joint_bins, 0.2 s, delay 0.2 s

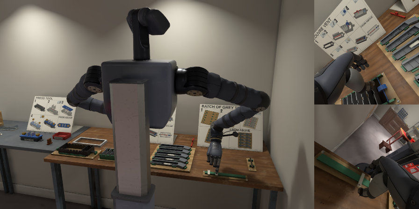R joints 56 60 -103 100 90 -78 -139, 275 -332 44, 0 0 -100, -100 4 0, 36, tips 15 12 125, 15 82 125, 6 43 75, -9 40 66, -21 39 60. L joints 52 50 -101 130 6 -77 94, 380 150 123, 0 0 -100, -100 4 0, 44, tips 15 -18 124, 21 -76 125, 4 -76 125, -13 -77 122, -28 -79 109. Torso joints 842. Base. Camera -929 -317 705, 94 24 -25, 25 -97 -2

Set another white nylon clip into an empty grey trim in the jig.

124 125 128 123 127 132 127 96 128 128 128 128 128 128 128 128 128 128 128 128 128 128 128 128 128 128 128 128 128 128 117 128 128 128 128 128 128 128 128 128 128 128 128 128 128 128 128 128 128 128
